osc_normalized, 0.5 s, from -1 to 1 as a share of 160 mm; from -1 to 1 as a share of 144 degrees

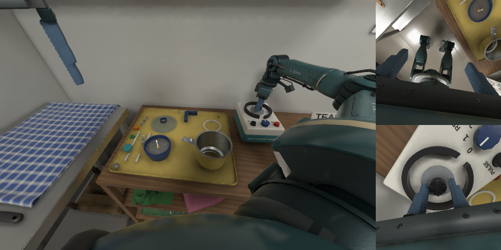R 362 -667 912, 1 1 -100, -30 95 0, 39. L 351 33 1225, 0 0 -100, 0 -100 0, 110. Base. Head -35 42. Camera 98 -48 1303, 61 -43 -67, -57 -82 0

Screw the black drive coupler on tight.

[-0.002, -0.001, 0.001, 0.000, 0.002, 0.011, 0.60, 0.000, 0.000, 0.000, 0.000, 0.000, 0.000, -1.00, 0.000, 0.000, 0.000, 0.000, 0.000]
